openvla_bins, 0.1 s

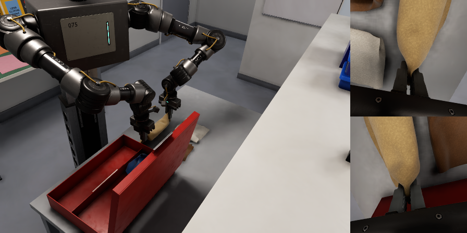R -152 103 1300, -1 75 66, 82 38 -42, 8. L -34 -3 1453, -7 79 61, -83 -38 41, 7. Base. Camera 941, 7 -80 -60

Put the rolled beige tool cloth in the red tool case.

128 125 126 128 127 129 11 128 125 126 127 128 129 10 128 128 128
